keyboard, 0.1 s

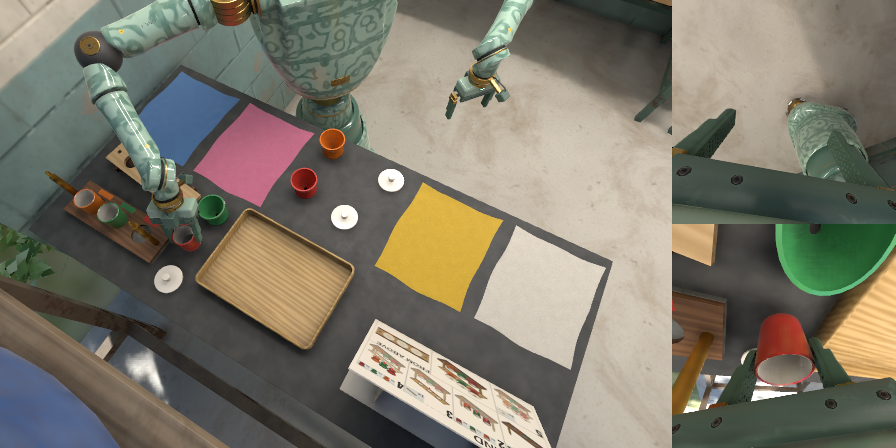R -421 956 369, 1 92 -38, 100 0 1, 59. L 372 949 775, 0 100 0, -93 0 -36, 110. Base. Camera 1035, -2 92 39, 100 2 0

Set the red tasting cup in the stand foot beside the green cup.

R> a2 r13 w7 q1 x3
